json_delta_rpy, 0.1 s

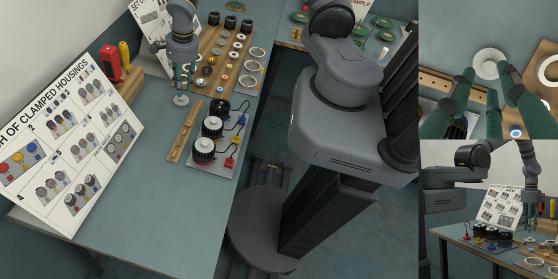R 513 -103 866, -1 0 -100, 89 -45 -1, 36. Base. Camera 275 607 1521, 10 -62 -78, -96 -27 10

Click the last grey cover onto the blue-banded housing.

{"arm": {"position": {"x": 0.6, "y": 0.1, "z": -3.1}, "rotation": {"roll": 0.2, "pitch": 0.4, "yaw": -0.5}}}
